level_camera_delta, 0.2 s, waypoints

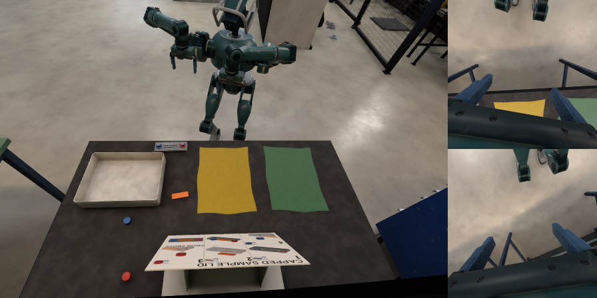R -179 649 1048, 0 100 0, 97 0 -24, 110. L 68 661 868, 0 100 0, 97 0 -24, 110. Base. Camera 863, 5 79 61, 100 -6 0

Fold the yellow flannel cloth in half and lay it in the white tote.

R500500500500500500460 L500500500500500500460
